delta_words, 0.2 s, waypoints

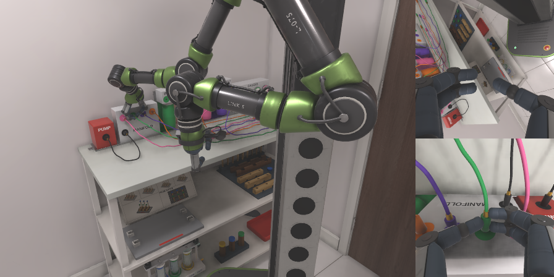R -365 462 1329, -14 98 16, -76 0 -65, 6, tips 0 -10 127, 12 13 131, -12 13 131. L -25 383 760, 20 77 61, -18 64 -75, 21, tips 0 20 130, 12 -18 131, -12 -18 131. Base. Camera 591, -1 40 92, 100 4 0

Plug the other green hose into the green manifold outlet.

R left 12 up 2 away 17 tipaway 0 close 6t500512493i500488493m500488493 L near 1 close 1t500500500i500500500m500500500 B500500500
